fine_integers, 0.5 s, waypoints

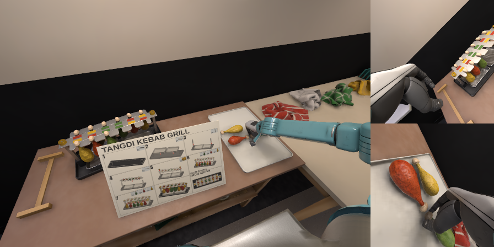R 473 -532 20, -2 -34 -94, 100 -4 -1, 9, tips 15 28 125, 15 61 125, 6 44 74. L 489 372 334, 0 0 -100, -100 0 0, 20, tips 15 -22 124, 15 -71 126, 6 -43 74. Base. Head -20 46. Camera 118 -27 629, 66 -24 -71, -34 -94 0
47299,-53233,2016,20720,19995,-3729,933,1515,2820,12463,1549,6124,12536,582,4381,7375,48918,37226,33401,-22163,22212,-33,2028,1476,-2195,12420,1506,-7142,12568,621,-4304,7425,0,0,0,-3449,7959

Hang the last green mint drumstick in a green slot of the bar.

47213,-54333,7413,22156,21326,-1338,0,1558,3716,12259,1628,5418,12362,649,4388,6803,48924,37244,33382,-22163,22212,-34,2120,1462,-2207,12420,1487,-7129,12566,612,-4315,7449,-18,69,6,-3427,7958
